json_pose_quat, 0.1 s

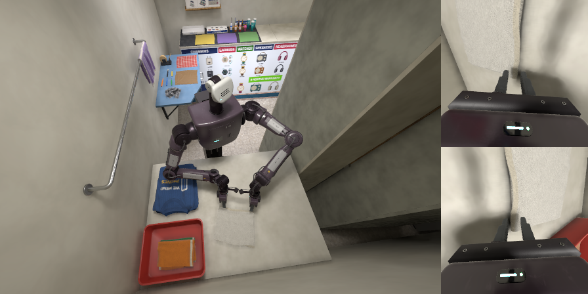R 438 -121 47, 47 -15 -87, 75 -45 48, 26. L 534 37 47, 42 -26 -87, -75 45 -49, 26. Base. Camera 656 -226 1212, -48 20 -85, 40 92 -2
{"right": {"position": [0.438, -0.121, 0.047], "rotation": [0.188, 0.835, 0.487, 0.172], "gripper": 0.026}, "left": {"position": [0.534, 0.037, 0.047], "rotation": [0.122, -0.474, 0.843, -0.221], "gripper": 0.026}, "base": [0.000, 0.000, 0.000]}

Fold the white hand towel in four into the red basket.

{"right": {"position": [0.443, -0.125, 0.062], "rotation": [0.160, 0.827, 0.513, 0.162], "gripper": 0.051}, "left": {"position": [0.530, 0.039, 0.062], "rotation": [0.112, -0.502, 0.837, -0.190], "gripper": 0.052}}
